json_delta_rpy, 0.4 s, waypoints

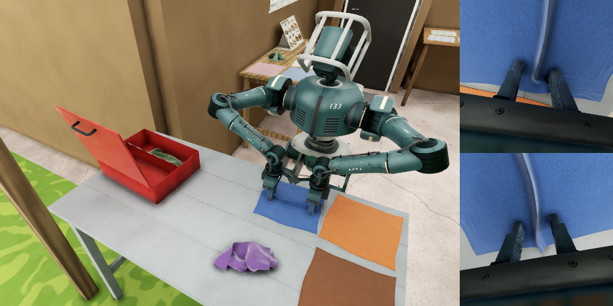R 378 -61 13, 0 0 -100, 99 10 0, 38. L 358 108 13, 0 -1 -100, -99 -11 0, 38. Base. Camera 1124 243 833, -66 -45 -60, -55 84 -2

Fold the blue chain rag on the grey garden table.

{"right": {"position": {"x": 0.2, "y": 0.0, "z": -1.0}, "rotation": {"roll": 0.0, "pitch": 0.0, "yaw": -0.1}, "grip": 0.30}, "left": {"position": {"x": 0.0, "y": 0.0, "z": -2.0}, "grip": 0.30}, "base": {"forward": 0.0, "left": 0.1, "turn_left": 0.0}}
